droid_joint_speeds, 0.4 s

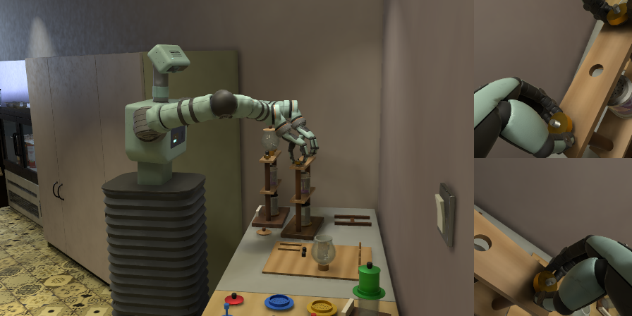R joints 104 36 -93 86 93 -87 119, 579 -51 304, 0 0 -100, 96 -26 1, 22, tips 11 22 104, 17 57 105, 4 56 105. L joints 80 50 -64 84 93 -69 42, 604 118 302, -1 0 -100, -86 50 0, 22, tips 15 -21 104, 18 -56 105, 3 -55 105. Torso joints 299. Base. Camera 736 -1928 697, -20 96 -20, 98 20 -3

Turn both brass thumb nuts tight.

[0.00, 0.00, 0.00, -0.01, 0.00, 0.00, -0.01, 0.91, 0.000, 0.000, 0.000, 0.000, 0.000, 0.000, 0.000, 0.000, 0.000, 0.01, -0.01, 0.00, -0.01, 0.00, 0.00, 0.01, 0.91, 0.000, 0.000, 0.000, 0.000, 0.000, 0.000, 0.002, 0.006, -0.002, 0.000, 0.000, 0.000, 0.000]
